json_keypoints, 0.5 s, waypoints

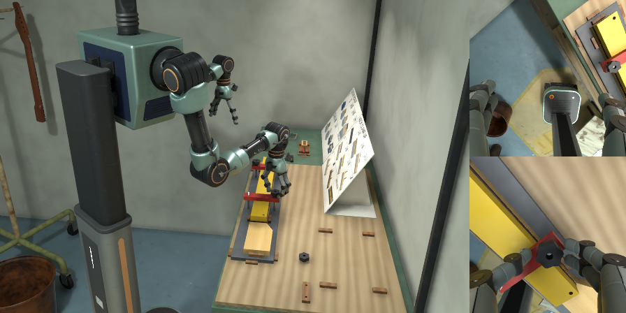R 464 -236 115, 0 0 -100, 2 -100 0, 41, tips 0 -29 145, 12 28 147, -12 29 146. L 593 181 268, 0 0 -100, 0 -100 0, 126, tips 0 75 145, 12 -74 147, -12 -74 147. Base. Camera -649 -1174 936, 63 65 -42, 72 -70 0
{"right": {"points": [463.5, -236.2, 234.6, 462.9, -206.0, 114.6, 464.1, -266.8, 114.7], "thumb": [0.0, -29.2, 145.1], "index": [11.5, 28.3, 146.6], "middle": [-11.5, 29.1, 146.5]}, "left": {"points": [593.0, 181.2, 388.3, 592.9, 108.3, 268.3, 593.2, 254.4, 268.4], "thumb": [0.0, 75.1, 145.5], "index": [11.5, -74.1, 146.5], "middle": [-11.5, -74.1, 146.5]}, "base": [0.0, 0.0, 0.000]}

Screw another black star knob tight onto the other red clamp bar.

{"right": {"points": [462.6, -236.5, 234.3, 434.9, -224.9, 114.2, 490.8, -250.0, 114.5], "thumb": [0.0, -29.3, 145.1], "index": [11.5, 28.4, 146.5], "middle": [-11.5, 29.4, 146.3]}, "left": {"points": [592.8, 181.4, 388.4, 592.9, 108.2, 268.5, 593.2, 254.3, 268.3]}, "base": [-0.1, 0.0, 0.000]}
